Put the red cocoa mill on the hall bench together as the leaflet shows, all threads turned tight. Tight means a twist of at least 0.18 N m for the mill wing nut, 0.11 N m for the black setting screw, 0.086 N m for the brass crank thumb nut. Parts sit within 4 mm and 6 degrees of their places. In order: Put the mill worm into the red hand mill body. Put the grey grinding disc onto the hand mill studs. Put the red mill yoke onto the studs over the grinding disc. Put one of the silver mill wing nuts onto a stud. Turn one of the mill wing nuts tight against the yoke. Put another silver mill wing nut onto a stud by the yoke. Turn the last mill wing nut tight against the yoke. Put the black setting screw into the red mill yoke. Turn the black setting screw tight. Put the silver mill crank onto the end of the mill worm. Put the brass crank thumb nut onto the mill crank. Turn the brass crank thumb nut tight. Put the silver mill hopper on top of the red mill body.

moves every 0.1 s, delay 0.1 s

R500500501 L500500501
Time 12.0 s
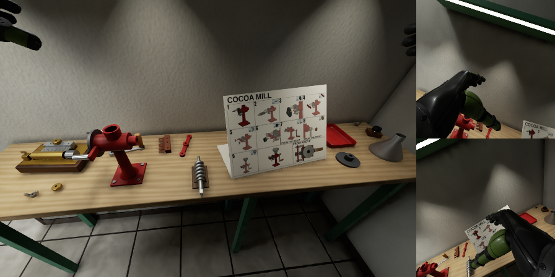C540 R566503307426549546549493587096t515488623i521606624m504606625r487607622l472604602e629532221 L442499311559543568561532427096t515512623i521394624m504394625r487393622l472396602e369524231 E504540

R500497501 L500497501
R500491501e500491500 L500491501e500492500
R500484502e500484500 L500484501e500484501
R500478502e499477500 L500478502e501478499
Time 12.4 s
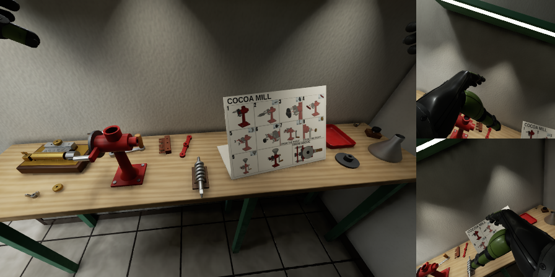C540 R566503307426549546549493587096t515488623i521606624m504606625r487607622l472604602e629533221 L442498311559543568561532427096t515512623i521394624m504394625r487393622l472396602e369525230 E504540

R500475502e498475499 L500475502e502476497
R500478501e499478499 L500478502e501479499
R500482501e500482500 L500482501e499482501
R500481501e500481500 L500481501e499481500
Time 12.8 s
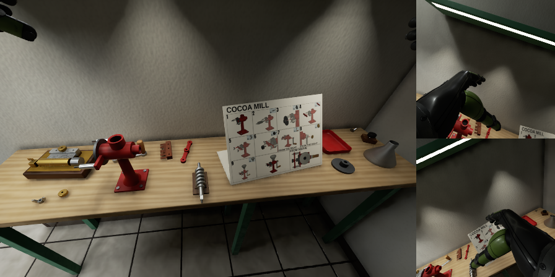C540 R566502307426549546549493587096t515488623i521606624m504606625r487607622l472604602e629531220 L442497311559543568561532427096t515512623i521394624m504394625r487393622l472396602e370523230 E504540

R500480501e500480500 L499480501e500480500
R499479501e500480501 L500480501e500480500
R499481501e500481501 L500481501e500481501
R500484501e501484501 L500483501e499483501
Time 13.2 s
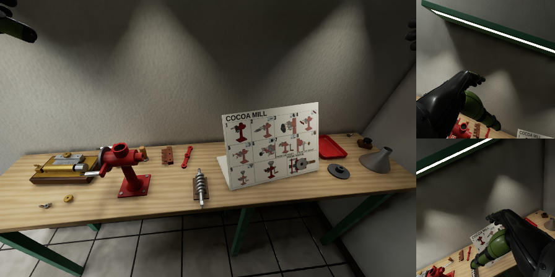C540 R566502307426549546549493587096t515488623i521606624m504606625r487607622l472604602e629532220 L442497311559543568561532427096t515512623i521394624m504394625r487393622l472396602e370524230 E504540

R500488501e502489502 L500488501e497487503
R500495501
hold
hold
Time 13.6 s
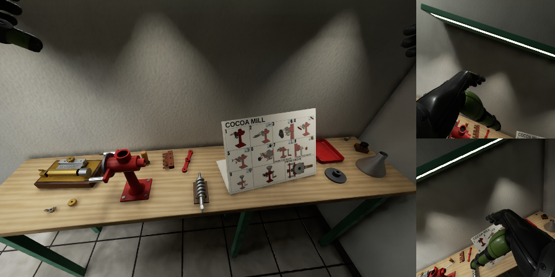C540 R566504307426550546549493587096t515488623i521606624m504606625r487607622l472604602e629533221 L442499311559543568561532427096t515512623i521394624m504394625r487393622l472396602e369525230 E504540

hold
hold
hold
Lr500504501
Li501500500m501500500r500524499l501512505
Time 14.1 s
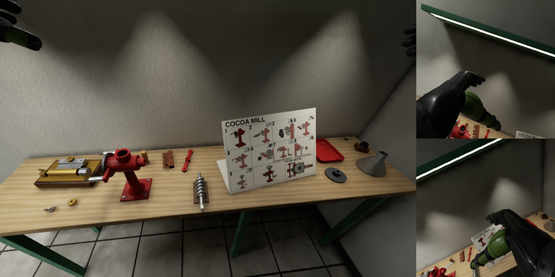C540 R566504307426549546549493587096t515488623i521606624m504606625r487607622l472604602e629533221 L442499311559543568561532427096t515512623i521394624m504394625r487393622l472396602e369524231 E504540

Li502500500m502500500r501558481l505543504
Lr502560455l507563481
Li502500500r502539451l505551456
Lr502512466l503524457
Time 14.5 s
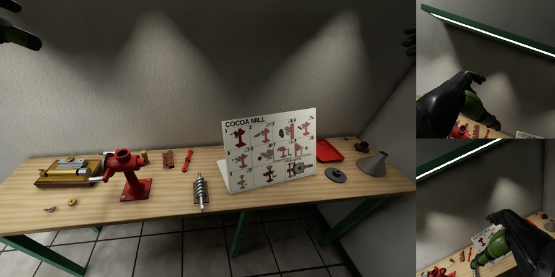C540 R566504307426549546549493587096t515488623i521606624m504606625r487607622l472604602e629533221 L442499311559543568561532427096t515512623i523395624m506394625r489459582l478459587e369524231 E504540

Lr501501488
Ll500499491
L501502501500502501500t500492501i500511501m500508500r500499495l500499496
L504511502500507505500t500488501i500515501m500512500
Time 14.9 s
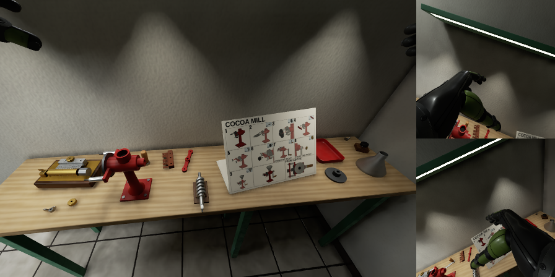C540 R566504307426549546549493587096t515488623i521606624m504606625r487607622l472604602e629533221 L442499311559543568561532427096t515512623i524395624m506394625r490460570l478462561e369524231 E504540

L508521502500513508500t500486501i500513500m500512500
L511530503501518512500t500488500i500511500m500512500
L513535504501521514500t500487500i500510500m500512500
L515537504501522515500t500494500i500506500m500511500
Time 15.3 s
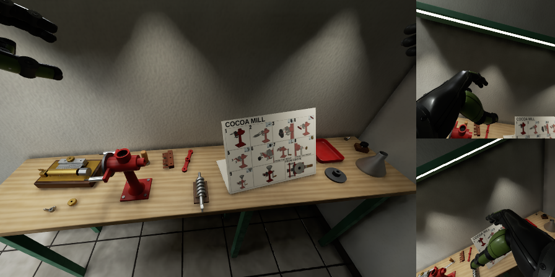C540 R566504307426549546549493587096t515488623i521606624m504606625r487607622l472604602e629533221 L447512311566553552533541415066t515494624i524415625m506412625r490459566l478461560e365542244 E504540

L517537503501523515500t500494500i500504500m500505500
L518537502501523515500t500498500i500501500m501500500
L517537502502523515500t500489499i500506499m500503499r500500499l501499498
L517537501502523515500t500499500i500501500m500501500r500501500l501500500
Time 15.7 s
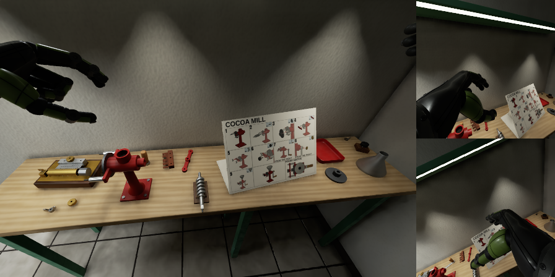C540 R566504307426550546549493587096t515488623i521606624m504606625r487607622l472604602e629532221 L454527311568566533498546411057t515489624i524418625m506416625r490459566l478461560e366557255 E504540

L517536502501523516500m500502500
L518537502501523516500t500504500r500500501l500500501
L518537501502523515500i500499500
L519539502503523515500
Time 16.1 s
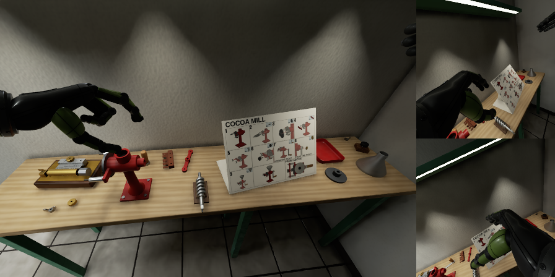C540 R566504307426549546549493587096t515488623i521606624m504606625r487607622l472604602e629532221 L462546310557582509452542423054t515488624i524419625m506419625r490460566l479461560e369564262 E504540

L518542504503522515500
L518546505503522514500
L517548506504521513500
L515548506504520512500
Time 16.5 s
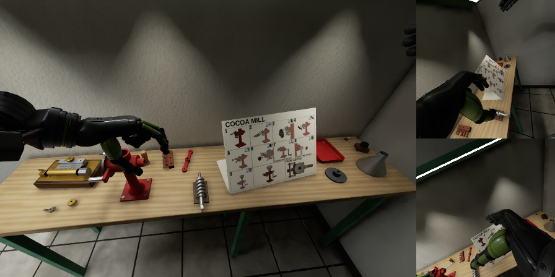C540 R566504307426550546549493587096t515488623i521606624m504606625r487607622l472604602e629532220 L468563312542591498425533443054t515488624i524419625m506419625r490460566l479461560e374571271 E504540

L514548506504519512500
L514547506505518512500
L514548506505518511500
L514548506505518511500
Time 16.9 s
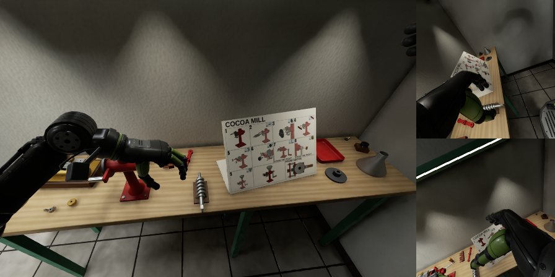C540 R566504307426550546549493587096t515488623i521606624m504606625r487607622l472604602e629532220 L474585315524597495407521469054t515488624i524419625m506419625r490460566l479461560e382581280 E504540

L514548506505518511500
L514548506505519511500
L512544505504518510500
L509533503504513507500
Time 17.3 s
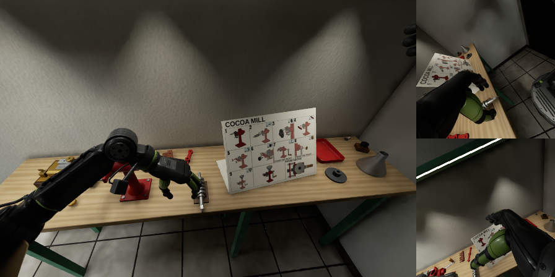C540 R566504307426550546549493587096t515488623i521606624m504606625r487607622l472604602e629532220 L480607318506600497400506498054t515488624i524419625m506419625r490460566l479461560e392589286 E504540

L506521502503508505500
L502510500
hold
hold
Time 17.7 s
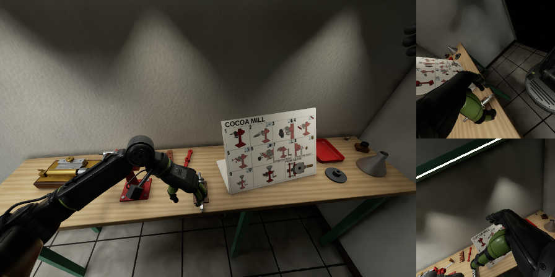C540 R566504307426549546549493587096t515488623i521606624m504606625r487607622l472604602e629532220 L482615319500600500400500508054t515488624i524419625m506419625r490460566l479461560e397592289 E504540

hold
L499499499500501500500
hold
B505497503
B515491510
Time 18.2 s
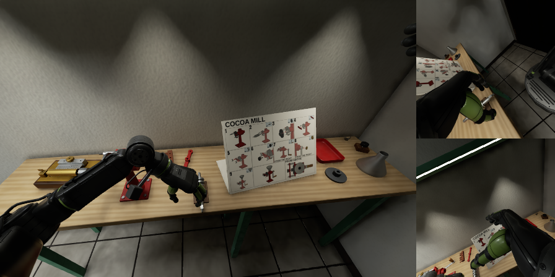C540 R566504307426549546549493587096t515488623i521606624m504606625r487607622l472604602e629532220 L482615319500600500400500509054t515488624i524419625m506419625r490460566l479461560e397592289 E504540

B528484519
B539478526
B547473531
B550472533
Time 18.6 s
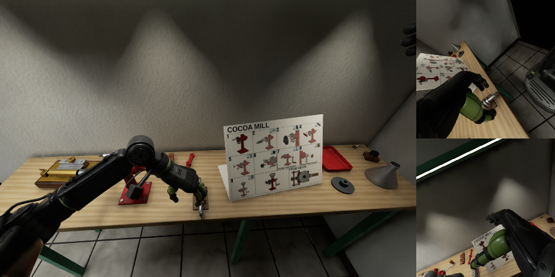C540 R567503307426550546549493587096t515488623i521606624m504606625r487607622l472604602e632532226 L482615320500600500400500509054t515488624i524419625m506419625r490460566l479461560e400592292 E504540

B548473531
B542476528
B533481522
B520489514
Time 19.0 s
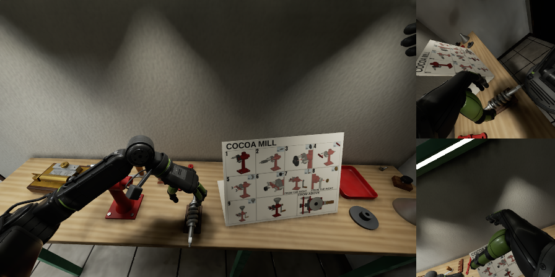C540 R566504307426549545549494587096t515488623i521606624m504606625r487607622l472604602e628532219 L481615318499600500400499509054t515488624i524419625m506419625r490460566l479461560e396592287 E504540

hold
hold
hold
hold
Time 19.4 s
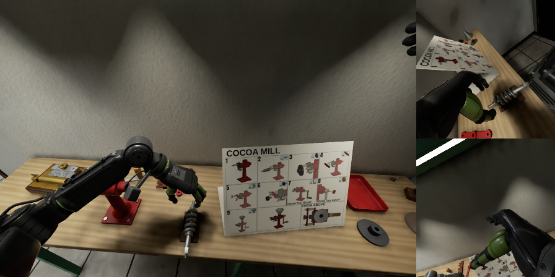C540 R566503305426550546549493587096t515488623i521606624m504606625r487607622l472604602e629532219 L481615317500600500400500509054t515488624i524419625m506419625r490460566l479461560e396592287 E504540

hold
hold
hold
L499499499
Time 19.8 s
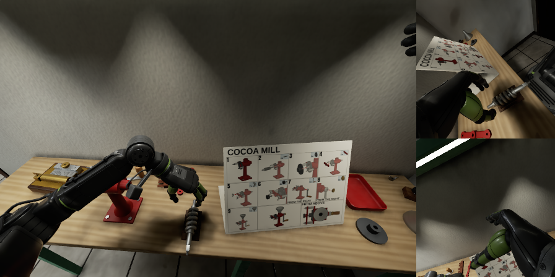C540 R566504307426549546549493587096t515488623i521606624m504606625r487607622l472604602e629532220 L482615319500600500400500509054t515488624i524419625m506419625r490460566l479461560e397592289 E504540

hold
hold
L504518495
L508533492
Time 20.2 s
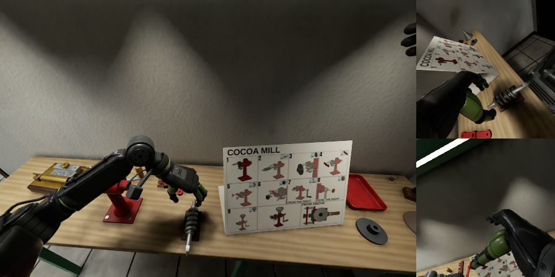C540 R566504307426549546549493587096t515488623i521606624m504606625r487607622l472604602e629532221 L482615319500600500400500509054t515488624i524419625m506419625r490460566l479461560e398592289 E504540

L506525494
hold
R499499499
L499499499
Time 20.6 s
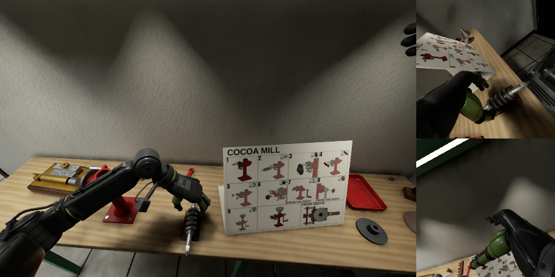C540 R566504307426549546549493587096t515488623i521606624m504606625r487607622l472604602e629532220 L484624317500600500400500509054t515488624i524419625m506419625r490460566l479461560e398596286 E504540

hold
hold
L499499499
L498498499
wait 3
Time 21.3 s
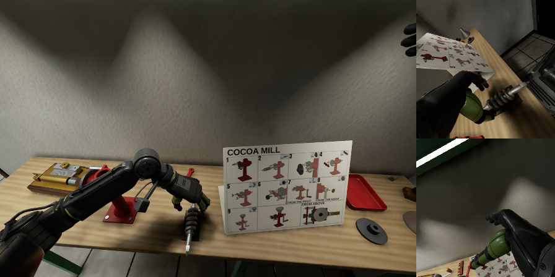C540 R566504307426549546549493587096t515488623i521606624m504606625r487607622l472604602e629533220 L484624317500600500400500509054t515488624i524419625m506419625r490460566l479461560e398596286 E504540

L500508500
L500517500
L500521499
L500520499500500499500
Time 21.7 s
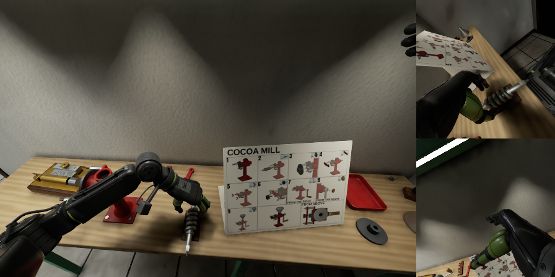C540 R566504307426549546549493587096t515488623i521606624m504606625r487607622l472604602e629533220 L484629317500600500400500509054t515488624i524419625m506419625r490460566l479461560e398598285 E504540

L499520499
L499519499
L499511499
hold
